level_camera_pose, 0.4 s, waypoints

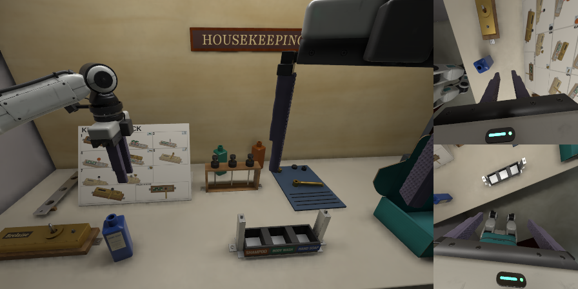R 141 129 177, 0 100 0, 90 0 -43, 128. L -260 312 429, 0 100 0, -10 0 99, 34. Base. Camera 521, 0 45 89, 100 0 0
R535532294500600500590500457128 L435578357500600500490500599034 B500500500

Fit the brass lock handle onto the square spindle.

R536532294500600500590500457128 B577492377
